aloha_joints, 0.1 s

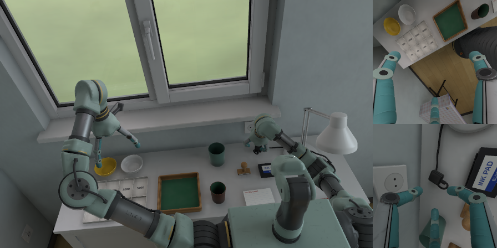R joints 59 11 -45 88 82 -133 -62, 626 -73 107, 40 1 -92, -85 39 -36, 57, tips 0 -37 147, 32 18 146, -32 18 146. L joints 163 58 -139 79 -124 151 -141, 376 495 450, 0 0 -100, 0 -100 0, 142, tips 0 82 147, 71 -41 147, -71 -41 147. Torso joints 346. Camera -300 188 1158, 73 5 -68, -4 -99 -11
[2.847, 1.020, -2.418, 1.387, -2.173, 2.638, -2.462, 1.00, 0.000, 0.082, 0.147, 0.071, -0.041, 0.147, -0.071, -0.041, 0.147, 1.028, 0.187, -0.793, 1.532, 1.424, -2.313, -1.088, 0.40, 0.000, -0.037, 0.147, 0.032, 0.018, 0.146, -0.032, 0.018, 0.146, 0.346]

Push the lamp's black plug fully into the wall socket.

[2.848, 1.020, -2.419, 1.386, -2.173, 2.638, -2.463, 1.00, 0.000, 0.082, 0.147, 0.071, -0.041, 0.147, -0.071, -0.041, 0.147, 1.027, 0.200, -0.781, 1.525, 1.442, -2.300, -1.125, 0.40, 0.000, -0.037, 0.147, 0.032, 0.019, 0.146, -0.032, 0.018, 0.146, 0.346]
